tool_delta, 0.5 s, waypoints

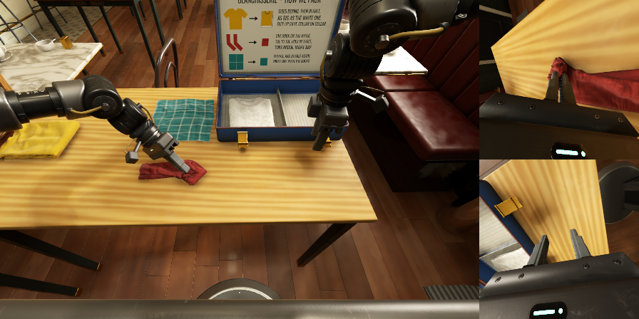R 199 383 366, 0 100 0, -16 -1 -99, 43. L -171 514 364, 59 76 -26, -69 65 33, 5. Base. Head 0 52. Camera 555, 0 79 61, 100 0 0

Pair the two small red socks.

R500500500 L500504508504500500499 B500500500
